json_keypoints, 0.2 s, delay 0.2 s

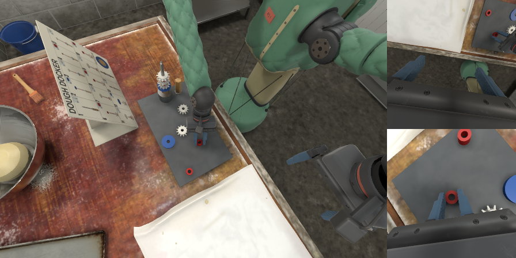R 693 344 31, 18 47 -87, 93 -37 0, 26. L 604 605 379, 0 0 -100, 0 -100 0, 110. Camera 858 502 737, -22 -29 -93, -90 43 8
{"right": {"points": [671.0, 288.0, 134.8, 671.1, 352.4, 30.9, 714.0, 335.6, 30.7]}, "left": {"points": [604.5, 605.0, 499.4, 604.3, 539.9, 379.5, 604.2, 669.9, 379.4]}}

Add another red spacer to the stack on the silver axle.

{"right": {"points": [673.9, 277.4, 158.2, 676.2, 340.3, 54.3, 712.3, 326.8, 54.1]}, "left": {"points": [604.8, 605.3, 499.2, 604.6, 540.0, 379.4, 604.5, 670.0, 379.1]}}
